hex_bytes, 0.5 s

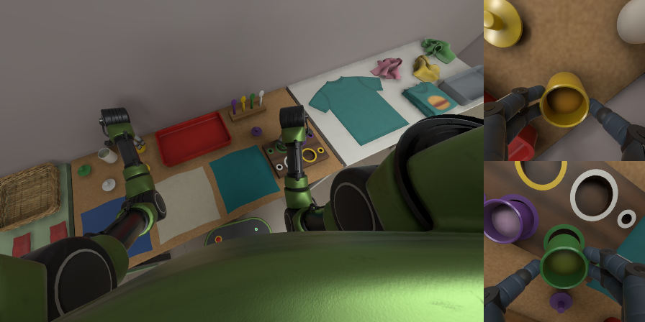R 200 693 431, -1 100 0, -52 0 -86, 48, tips 0 -35 145, 12 30 146, -12 31 146. L -510 738 432, 0 100 0, -90 0 44, 47, tips 0 34 146, 12 -31 147, -12 -30 146. Base. Camera 795, 0 91 42, 100 0 0

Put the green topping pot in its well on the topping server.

8057F6825800800800BC8800800800800800800800800800800800800800800800BE2800800800800800800800800800800800800
